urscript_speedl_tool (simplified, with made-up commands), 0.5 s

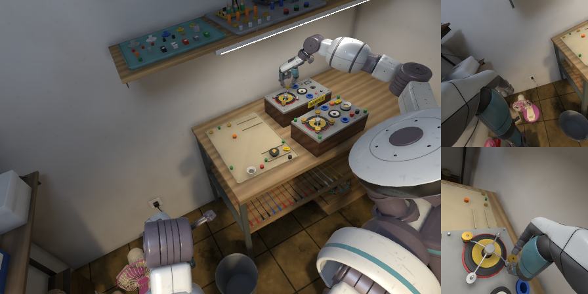R 260 783 1252, 0 100 0, -94 0 34, 7, tips 22 38 153, 24 77 155, 9 55 79. L -232 652 308, 0 100 0, 69 0 -72, 119, tips 21 14 152, 30 -130 154, 6 -130 154. Base. Camera 944, -11 69 72, 99 16 0

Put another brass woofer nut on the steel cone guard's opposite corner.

right: speedl(in_tool([-0.001, 0.002, 0.013, 0.00, 0.00, 0.00]), a=5)
right: rq_move(255)
right: set_thumb([0.000, 0.005, -0.001])
right: set_index([0.002, -0.008, -0.001])
right: set_middle([0.000, 0.002, 0.000])
left: speedl(in_tool([0.000, 0.000, 0.000, 0.00, 0.00, 0.00]), a=5)
left: rq_move(0)
left: set_thumb([0.000, 0.000, 0.000])
left: set_index([0.000, 0.000, 0.000])
left: set_middle([0.000, 0.000, 0.000])
set_base([0.000, 0.000, 0.000])
